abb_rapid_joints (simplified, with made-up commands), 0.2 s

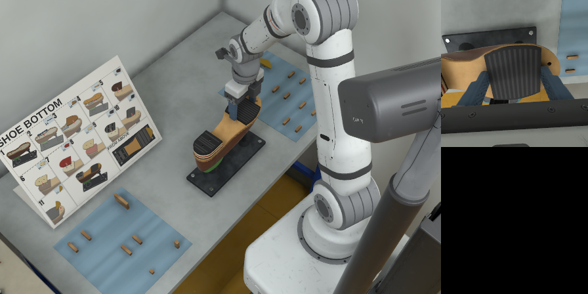R joints 14 22 123 0 35 -21, 479 -104 191, 0 0 -100, 13 -99 0, 76. Torso joints 531. Base. Camera -173 576 1272, 44 -40 -80, -67 -74 1
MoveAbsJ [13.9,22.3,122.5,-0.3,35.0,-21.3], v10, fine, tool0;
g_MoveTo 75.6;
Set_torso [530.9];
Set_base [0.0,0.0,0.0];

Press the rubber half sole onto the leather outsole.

MoveAbsJ [13.9,22.4,122.5,-0.3,35.1,-21.2], v10, fine, tool0;
g_MoveTo 90.6;
Set_base [-0.1,0.0,0.0];
